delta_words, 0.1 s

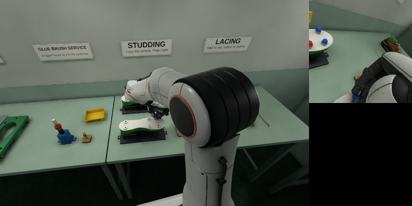R 15 615 577, 0 100 1, 78 -1 62, 4, tips 21 54 176, 33 79 178, 8 80 178, -14 60 80, -31 59 73. Base. Camera 761, 0 67 75, 100 0 0

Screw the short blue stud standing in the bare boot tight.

R down 1 away 1 tipnear 1 cw 26 close 4t501510497i499496499m500495498r500500500l501500501 B500500500
